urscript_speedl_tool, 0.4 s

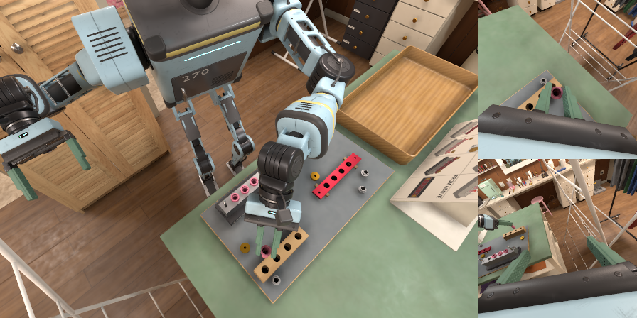R -409 453 237, 50 48 -72, -84 8 -53, 110. L 35 571 111, -14 74 -66, -98 0 21, 22. Base. Camera 702, -4 85 52, 100 5 0

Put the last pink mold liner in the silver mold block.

speedl(in_tool([0.000, 0.000, 0.000, 0.00, 0.00, 0.00]), a=5) # right
rq_move(0) # right
speedl(in_tool([-0.160, 0.047, -0.170, -0.29, -0.01, 0.31]), a=5) # left
rq_move(254) # left
set_base([0.000, 0.000, 0.000])
